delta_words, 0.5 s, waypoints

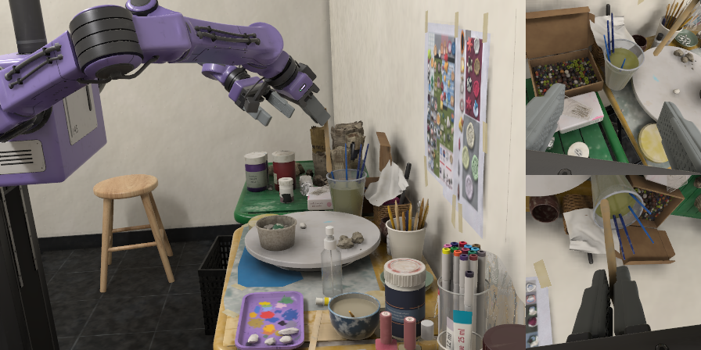R 102 232 1210, 55 74 38, -44 -13 89, 9. L 16 260 1412, 67 57 -47, -57 0 -82, 92. Camera 503, -2 28 96, 100 8 0

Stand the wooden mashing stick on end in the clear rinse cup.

R right 27 down 5 away 34 tipnear 4 ccw 6 tipright 2 close 9 L right 0 tipaway 0
